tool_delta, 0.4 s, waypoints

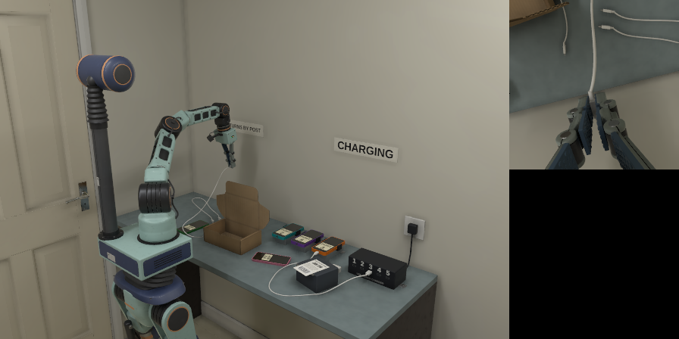R -121 628 2189, 15 97 17, -73 0 68, 7. Base. Camera 938, 0 29 96, 100 1 0

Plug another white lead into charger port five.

R467516351490473474494 B500500500
